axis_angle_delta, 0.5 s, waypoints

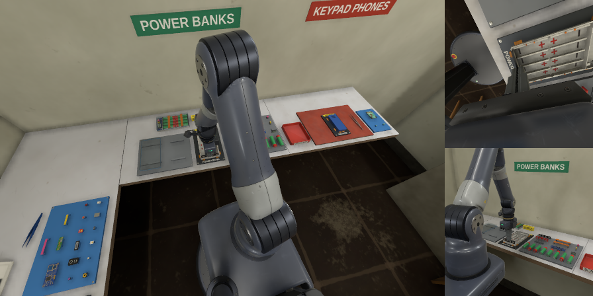R 445 52 827, -1 -1 -100, 99 -11 0, 2. Base. Camera 9 132 1525, 53 -17 -83, -31 -95 0

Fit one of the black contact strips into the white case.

position: 0.2 0.0 -0.5; gripper: 0.0
base: 0.0 0.0 0.0
